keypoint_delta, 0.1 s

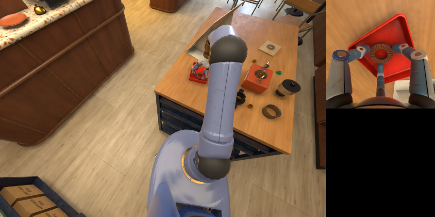R 255 604 581, 0 100 0, -20 0 98, 56, tips 0 -35 146, 32 19 146, -31 18 146. Base. Head 8 62. Camera 627, 0 88 47, 100 0 0

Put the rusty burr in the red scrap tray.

R501475499501500496499500505t500496500i502501500m498501500 B500500500 E499500
